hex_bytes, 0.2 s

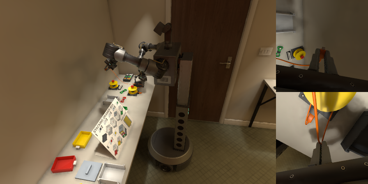R -17 982 1659, 0 100 1, -57 0 82, 2. L -364 640 1435, -65 68 35, -63 -73 25, 13. Base. Camera 1068, -4 54 84, 100 8 0

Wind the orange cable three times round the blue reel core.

9B264C808800800800FFF9098927CC83B7DB800FFB800800800
